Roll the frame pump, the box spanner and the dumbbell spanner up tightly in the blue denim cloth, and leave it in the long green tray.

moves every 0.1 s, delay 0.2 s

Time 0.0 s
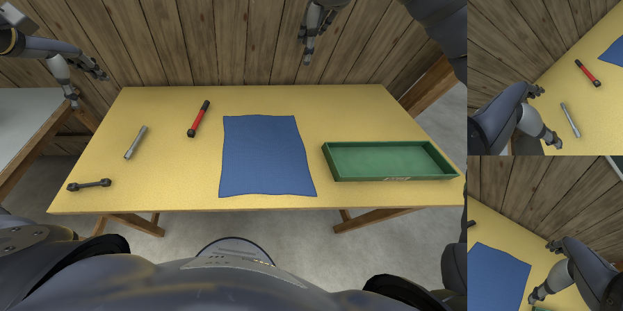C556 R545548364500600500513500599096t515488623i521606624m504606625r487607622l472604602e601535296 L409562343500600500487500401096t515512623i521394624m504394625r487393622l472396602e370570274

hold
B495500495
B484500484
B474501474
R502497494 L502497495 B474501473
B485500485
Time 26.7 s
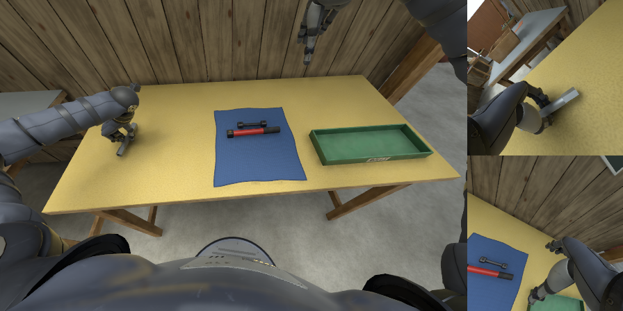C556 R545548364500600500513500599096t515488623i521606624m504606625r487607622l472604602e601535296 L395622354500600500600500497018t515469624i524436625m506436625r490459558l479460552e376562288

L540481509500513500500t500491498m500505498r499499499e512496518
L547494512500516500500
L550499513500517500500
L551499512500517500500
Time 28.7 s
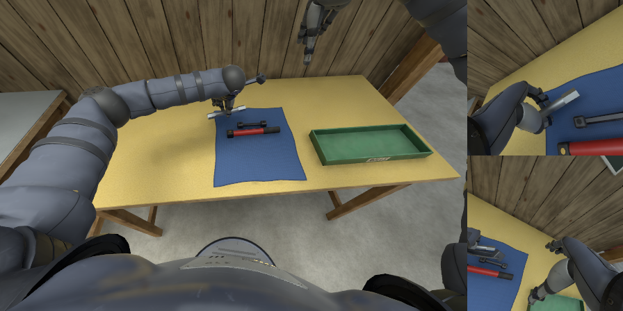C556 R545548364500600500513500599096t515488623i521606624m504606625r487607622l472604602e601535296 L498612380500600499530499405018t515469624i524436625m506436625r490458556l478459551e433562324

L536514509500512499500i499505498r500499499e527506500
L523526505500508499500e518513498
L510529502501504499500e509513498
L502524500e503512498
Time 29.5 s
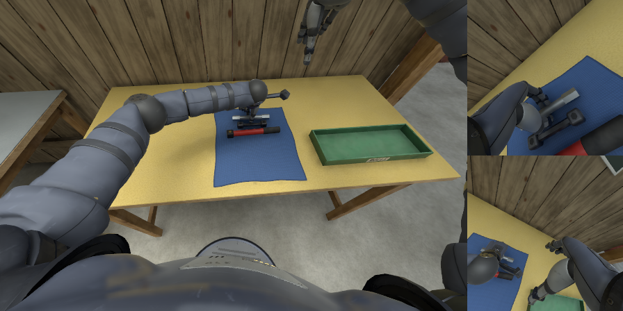C556 R545548364500600500513500599096t515488623i521606624m504606625r487607622l472604602e601535296 L519624382500600500506500400018t515469624i523437625m506436625r490457556l478459551e446568324

L500498493
L500495498
L500487501
L500481500
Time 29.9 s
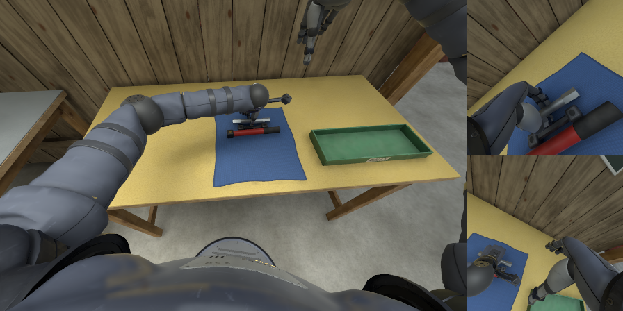C556 R545548364500600500513500599096t515488623i521606624m504606625r487607622l472604602e601535296 L519624378500600500506500400018t515469624i523437625m506436625r490457556l478459551e445568324

L500482493
L501487484
L502495478
L501501477e495499500
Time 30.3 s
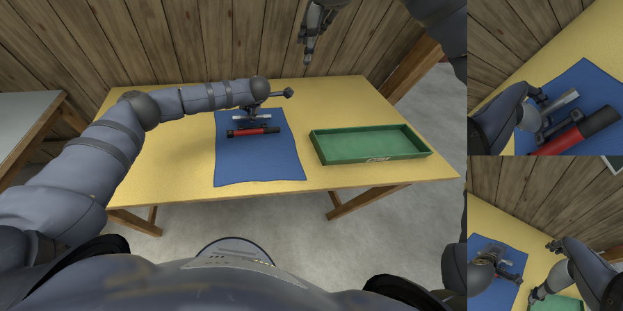C556 R545548364500600500513500599096t515488623i521606624m504606625r487607622l472604602e601535296 L519617376500600500507500400018t515469624i523437625m506436625r490457556l478459551e443565325

L501505484
L501506493
L500506497
L500503500
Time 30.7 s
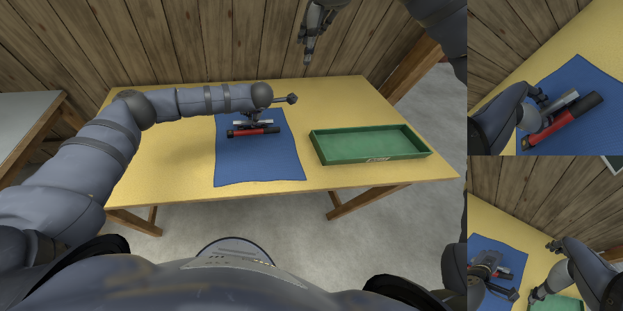C556 R545548364500600500513500599096t515488623i521606624m504606625r487607622l472604602e601535296 L520618368500600500507500400018t515469624i523437625m506436625r490457556l478459551e442566325

L500502500
hold
hold
Rt500504501i500496501m500496500r500496500l500497502 L500503500t501493498i499504499m500503499
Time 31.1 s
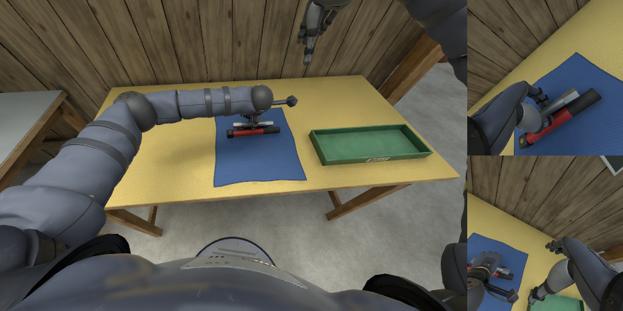C556 R545548364500600500513500599096t515488623i521606624m504606625r487607622l472604602e601535296 L520619368500600500507500400018t515469624i523437625m506436625r490457556l478459551e442566325

Rt500512501i500488501m500488500r500488500l500491505 Lt500498500i500501500m500501500
Rt500511501i500486501m500488500r500488500 Lt500501500i500499500m500499500
Rt500512500i500489500m500488500r500489500l501491504 Lt500502500i500498500m500498500
Rt500512500i500489500m500488500r500488500l501490503
Rt500512500i500489500m500488500r500488500l500490502
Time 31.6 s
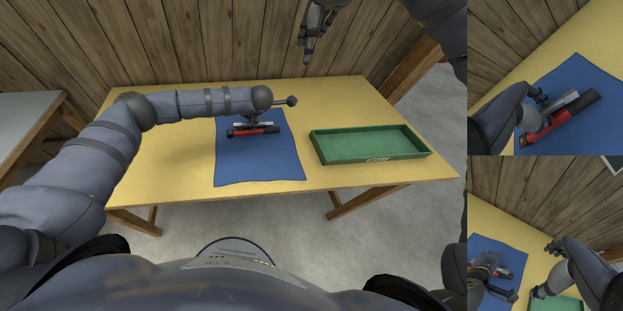C556 R545548364500600500513500599079t515499624i521592626m504594625r488595622l472596607e601535296 L520619368500600500507499400020t514470624i523435625m506435625r490457556l478459551e442566325

Rt500512500i500489500m500488500r500488500l500488501
Rt500511500i500488500m500488500r500488500l500488500
Rt500510500i500495500m500495500r500495500l500491500 Lt500502501
Rt500502500i500495500m500495500r500495500l500496500
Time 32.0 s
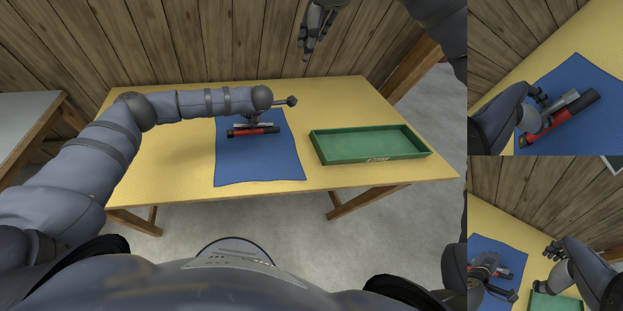C556 R545548364500600500513500599050t515514624i521578626m504579625r488579622l472581609e601535296 L520619368500600500507500400022t514470624i523434625m506434625r490457556l478459551e442566325

Rt500503500m500497500r500497500l500498500
Rt500502499i500496499m500498499
Rt501512498i500493499m500497499
Rt500503500i500498500m500499500 Lt501502500
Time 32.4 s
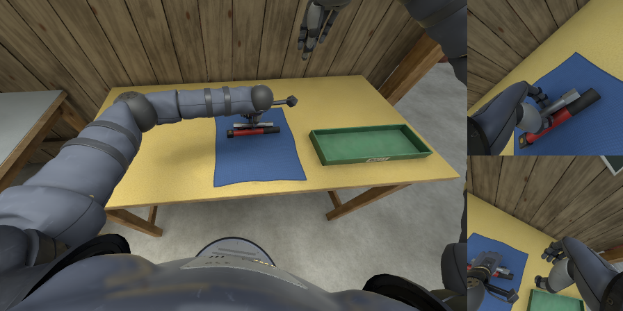C556 R545548364500600500513500599037t515520625i521572626m504572625r488573622l472574609e601535296 L520619368500600500507500400022t514471624i523434625m506434625r490457556l478459551e442566325

Rt500507499i500497499m500497500
Rt499495501i500504501m500500501
L500501500
Ri500504501 L500490500t500503501
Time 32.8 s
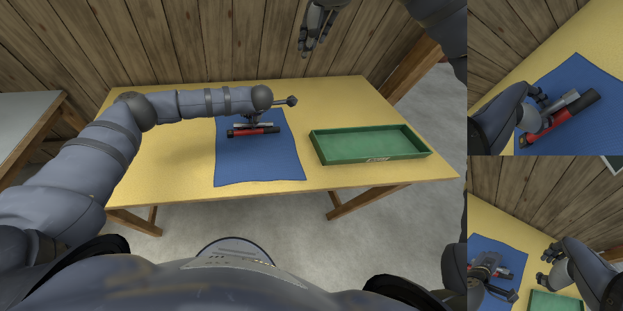C556 R545548364500600500513500599026t515528623i521567625m504570625r488572622l472574609e601535296 L520619368500600500507500400022t515471624i523434625m506434625r490457556l478459551e442566325

Rm500501500 L499477501
L493469505t500501500r500501502l500501502
R500501500 L484470510r500503503l501503503
R500510505500499500500 L472485519r500502506l501502505e479489500
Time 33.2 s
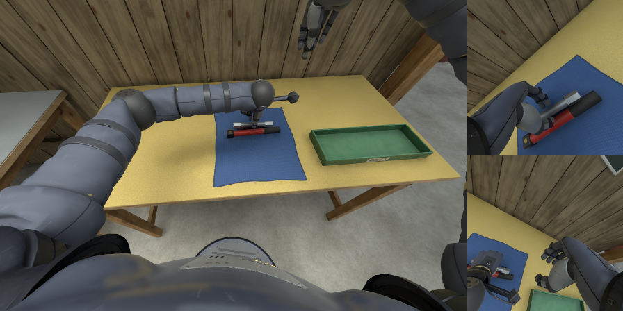C556 R545548364500600500513500599034t515523624i521572626m504571626r488572622l472574609e601535296 L519612368500600500506500400025t515474625i523434625m506434625r490457556l478459551e441562325

R502521511500498500500 L462502526i500499500r500501504e471497497
R503531517500497500500 L458510530e470503495
R504537520500497500500 L458511530r500500502l500500502e472504494
R505540521500497500500 L459510528r500500502e475503494
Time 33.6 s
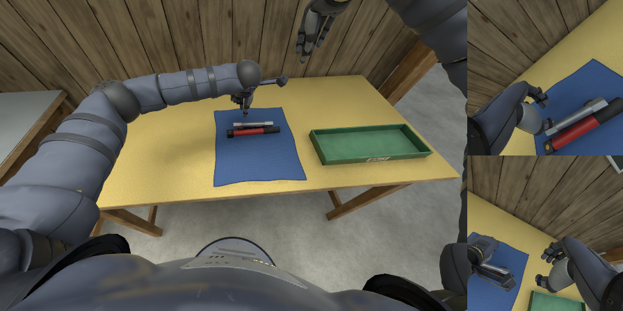C556 R546554367500600500511500599034t515523624i521572626m504571625r488572622l472574609e601539297 L506608378500600500506500400025t515473624i523434625m506434625r490460562l479461556e430560324

R505541521500497500500 L461509527r500500502l500500502e479504494
R504542521500496500500 L467508523r500500502e484503495
R505542522501496500500 L475506517r500500502l501500502e488500496
R505541522501496500500 L487503508r500500502e494501498
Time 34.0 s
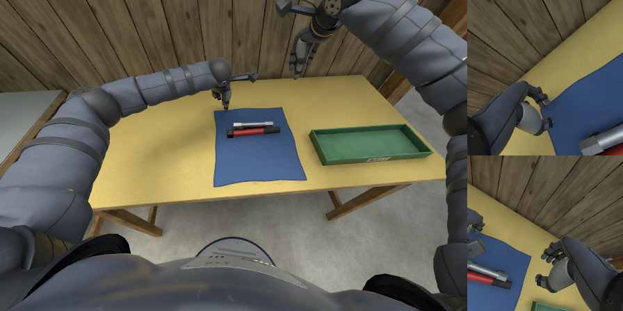C556 R548572377500600499506501600034t515523624i521572626m504572625r488572622l472574609e601549298 L488612390500600499506499400025t515473624i523433625m506434625r490460564l478461558e420562322

R505541521500497500500 L496501502
R504541521500497500500
R504541521501496500500
R504541521501496500500
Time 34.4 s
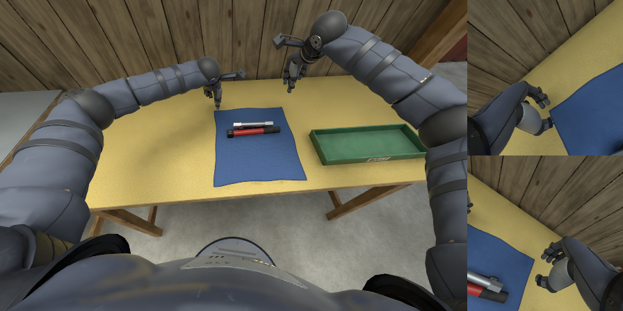C556 R550591386500600499500501600034t515522624i521572626m504572625r488572622l472574609e598557299 L483613394500600500506500400025t515473624i523433625m506434625r490460566l479461560e419562321

R505539520501497500500
R503531517501498500500
R502522512500498500500
R501512506
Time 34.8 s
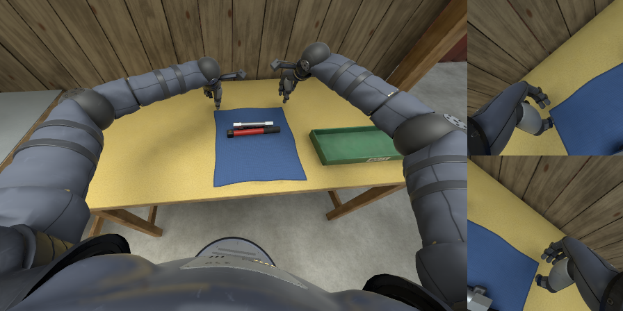C556 R552608395500600499495501600034t515522624i521572626m504572625r488572622l472574609e592564301 L483613394500600500506500400025t515473624i523433625m506434625r490460566l479461560e419562321

hold
hold
hold
hold
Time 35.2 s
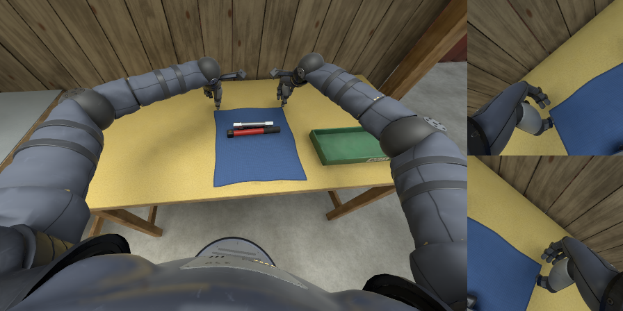C556 R552613398500600499493501600034t515522624i521572626m504572625r488572622l472574609e591565302 L483613393500600500506500400025t515473624i523433625m506434625r490460566l479461560e419562321

hold
R499508501 L503508500t500504500i500495500m500495500
R497517502 L505517499
R496523502 L504523499499499500500
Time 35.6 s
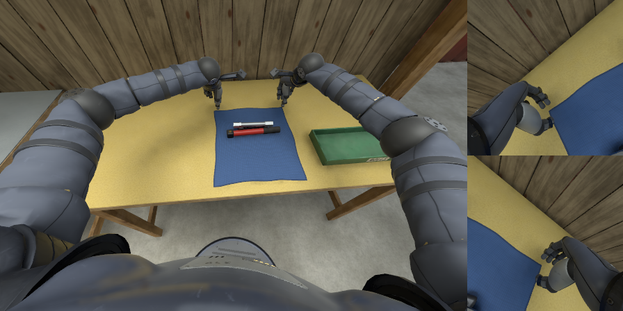C556 R552614398500600499493501600034t515522624i521572626m504572625r488572622l472574609e590566302 L484614394500600500506500400027t515474624i523432625m506432625r490460566l479461560e419562321

R497524501500499500500 L502523500
R499520500 L501520500
R500516500500500500500 L501516499
R500509500 L500509499
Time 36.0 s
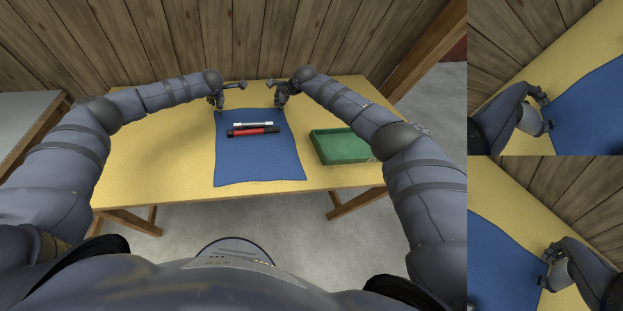C556 R551624399500600499492501600034t515522624i521572626m504572625r488572622l472574609e588570302 L485624393500600499507499400033t515477624i523428625m506429625r490460566l479461560e421567321

hold
Li501500501
Lt500501500
Rt500505500i500495500m500496500r500495500l500496500 Lt500496500i501502501m500503501
R500505499i500494500m500495500l500495500 L500506499t500495500i500505500m500504500
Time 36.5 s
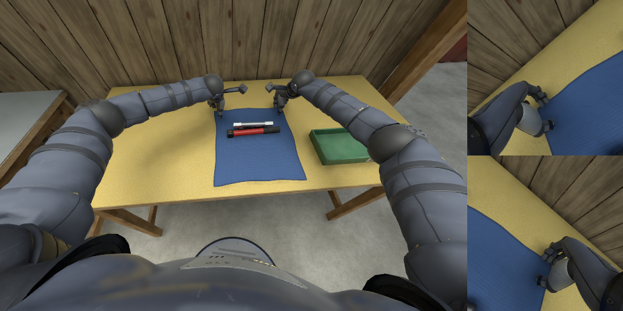C556 R551625399500600500493500600034t515522624i521571626m504571625r488572622l472574609e587571303 L485625394500600500507500400033t515477624i524429625m506429625r490460566l479461560e422568321

R500506497t500505500i500494500m500495500r500495500l500495500 L500507497i500506500m500505500
R501506496t500505500i500493500m500495500r500495500l500495500 L500507496t500496500i500506500m500505500
R501506496t501505500i500493500m500495500r500495500l500495500 L500507495t500496500i500506500m500504500
R501506496t501504500i500493500m500495500r500495500l500494500 L500507495t500496500i500506500m500505500
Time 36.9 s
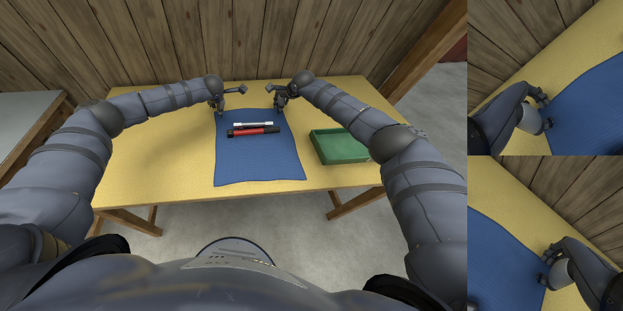C556 R551625399500600500493500600023t514528624i521566626m504565625r488566622l472568609e588571302 L485625393501600500507500400023t515472624i524434626m506434625r490460566l479461560e421568321

R501506496t500505500i500493499m500495500r500495500l500494500 L500507496t500497500i500506500m500505500
R501506496t500505500i500492499m500495500r500495500l500494500 L500507496t500496500i500506500m500504500
R501506496t500505500i500493500m500495500r500494500l500494500 L500507495t500496500i500506499m500505500e499498500
R501506496t500505500i500495500m500495500r500494500l500494500 L500507495t500496500i500506499m500504500
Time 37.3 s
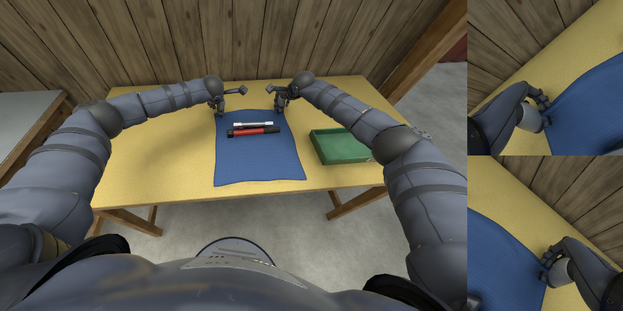C556 R551625397500600500493500600010t515534625i521557625m504559625r488559622l472560609e590571302 L485625392501600500507500400012t515467624i524440626m506440625r490460566l479461560e421569321

R502506496t500505500i500494500m500495500r500494500l501494500 L500506496t500496500i500501500m500504500
R502506496t500505500i500493499m500495500r500494500l501494500 L499506496t500497500i500498500m500504500
R501506496t500505500m500495500r500494500l501495500 L499506496t501497501m500504501
Rt500507499i500498499m500495500 Lt500497500m500504500
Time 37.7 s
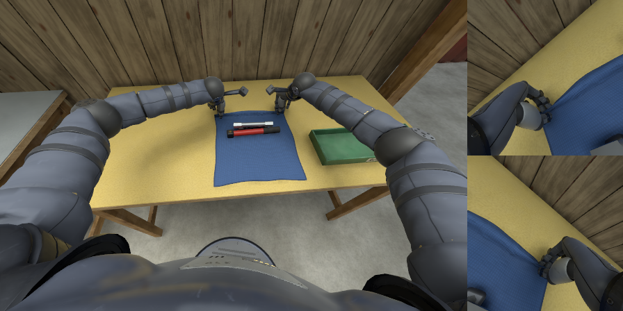C556 R551625396500600500493500600000t515538625i521552626m504553625r487552622l472552610e591571301 L486625390501600500507500400002t515461624i524444625m506445625r490460566l479461560e420568321

Rt500504499i500496499m500499500r500497499 Lt500496500m500499500
Rt502518493i499488495m500496497 Lt500494500i500499501m500499500
R501506499t504532485i498481491m501492495 L499506499
R501501498t505540478i497475488m501489494 L499502498t500496500
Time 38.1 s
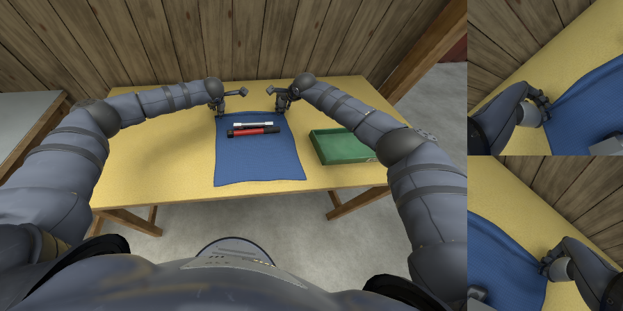C556 R551625395500600500493500600000t515539625i522552626m504551626r487547621l473549610e592571301 L486625390500600500507500400000t515459625i524442625m507445625r490460566l479461560e420568321

R501496496i497475488 L499497497t502485493i499508497m499509496r500500499l500499498
R501490495 L500492496500500500500t503472485i497515494m498516492r500500497l500500497
R501486495 L500486494t505460478i496520491m498522488l501500497
R500486495 L500485494t505462480r500500497l501500497
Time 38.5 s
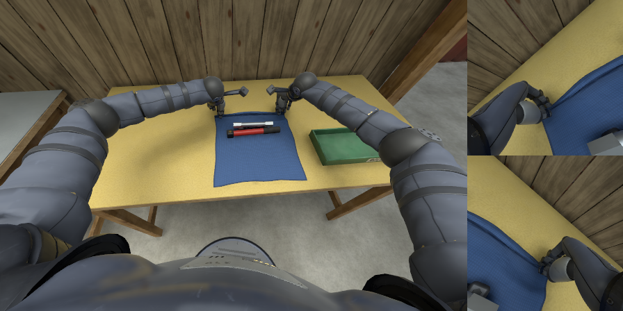C556 R551624393500600499493501600000t515540625i521551626m504550625r487547621l473549610e594570299 L486624388500600499507499400000t515456624i524443625m505446625r490460565l479461558e418567320

R501489496 L500489496t505462480m501517491r500500497
R501494498 L499495498l500500498
Lm499519489r500500497l500500498
Lt504463479i496521491l500499498
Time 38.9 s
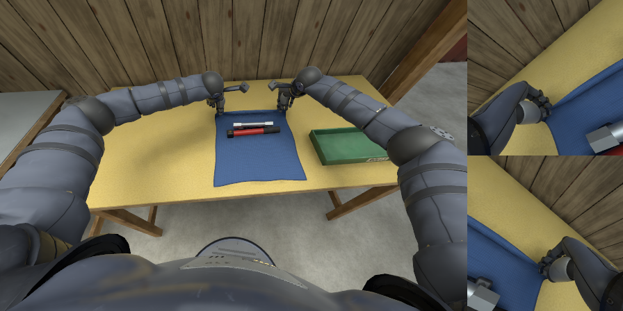C556 R551619392500600499493501600000t515540625i521552626m504550625r487547621l473549610e596568299 L486619386500600499507499400000t516455625i523442626m506447626r490460561l479461555e417565320

Lr500499497l500499498
R500500499501500500500 Ll500499498
Lr500499498
R501499497 L500498497r500499498l500499499
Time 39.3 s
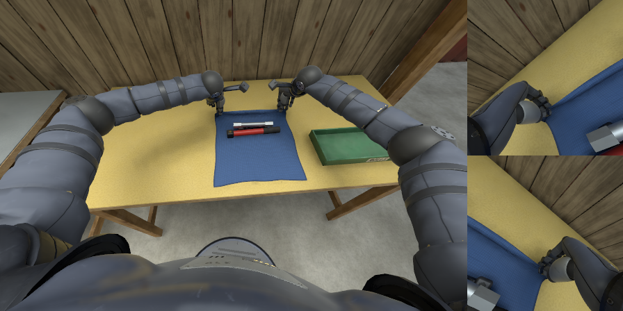C556 R551619392500600500493500600000t515540625i521552626m504550625r487547621l473549610e596568299 L486619386500600499507499400000t516455625i521441626m506447625r490459558l479460552e417565320

R502494489 L500493490l500499499
R503488480 L500489482r499499499
R504485474e520499487 L501486475r499498499
R504485471 L501485472
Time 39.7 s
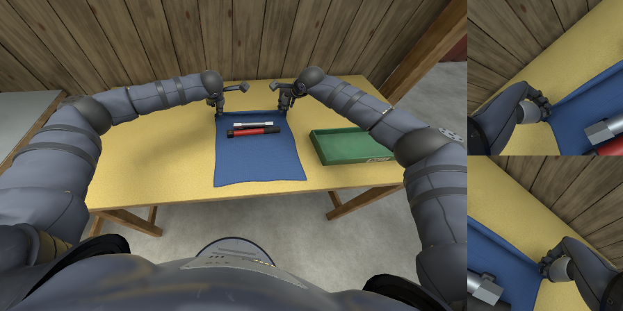C556 R552616387500600500493500600000t515540625i521552626m504550625r487547621l473549610e600568296 L486617382500600499507499400000t516455625i521441626m506447625r490458556l478459551e415564319

R505488470 L501487471
R505494472 L501494472e491496497
R504503475499500500500 L500503475e495498498
R503510479 L500511479
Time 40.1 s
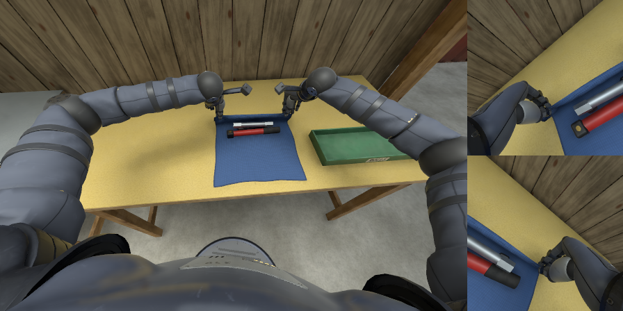C556 R553611374500600501493499600000t515540625i521552626m504550625r487547621l473549610e609567289 L486611369501600500507500400000t516455625i521441626m506447625r490457556l478458551e411563318

R503514484 L500515485
R502514490 L500514490
R502508496 L499508495
hold
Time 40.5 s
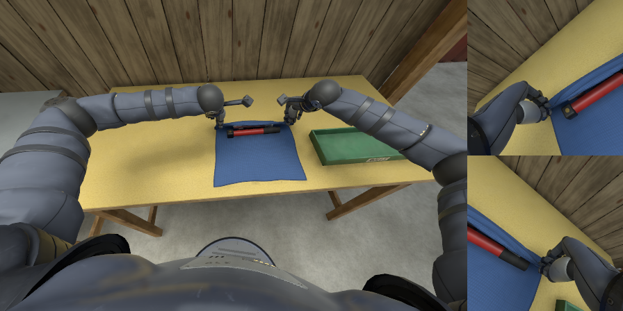C556 R553616367500600500492500600000t515541625i521552626m504550625r487547621l473549610e613569285 L487616362501600500507500400000t516455625i521441626m506447626r490457556l478458551e410565317

hold
R502501500
Rt504532484i498482492m500494496r500504501l499503500 Lt503470485i499517493m499514492r500501501l500500501
Rt502510494i499499498m500507499r499511501l498510501 Lt501494495i501504497m500499497r500502503l501502503
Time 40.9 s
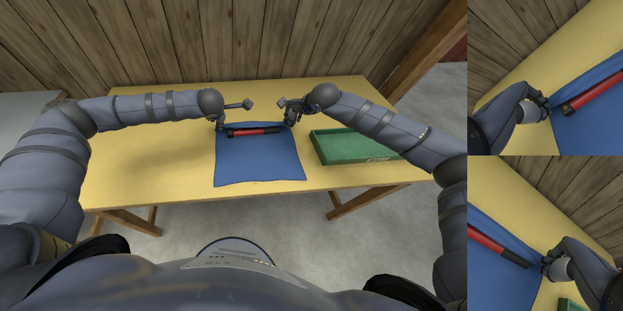C556 R553617367500600500492500600000t515540625i521552626m504550625r487547621l473549610e613570285 L487617362501600500507499400000t516455625i521441626m506447626r490457556l478458551e409565317

Rt500487500i500515500m500514500r500521501l499522500 Lt499517499i502491499m500485499r500502508l501503505
Rt500480500i500519499m500519500r500516500l500518500 Lt498522500i501487500m499482500r500501505l501501504
Rt500478501i500519499m500515501r501508499l501510499 Lt497525500i501486500m500483501l500500503
Rt500490500i500508499m500508500r500507499l501506499 Lt499512500i500494500m500493500r500500502l500500502
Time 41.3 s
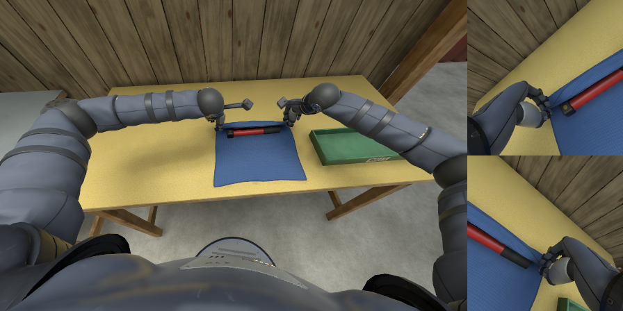C556 R554617367500600500493500600018t515532624i521564626m504564625r487565622l471568610e613570285 L486617362500600499507499400017t516467624i524434625m506435625r490459562l479461556e409565317

Rt500498500i500501500m500502500 Lt500503500i500499500m500499500
Rr500504500 Lr500500502l501500502
Lr500500502
Ll501500502
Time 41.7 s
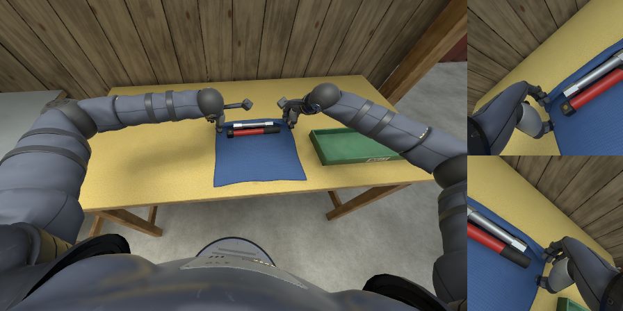C556 R554617367500600500493500600035t515522624i521572625m504572625r487572621l472574609e613570285 L486617362500600499507499400035t515478624i524428625m506428625r490459564l478461558e409565317

R500502494 L501502495r500501501l500500501
R501504487 L501504487r500501501
R503506482 L501505482
R502506481 L501506480
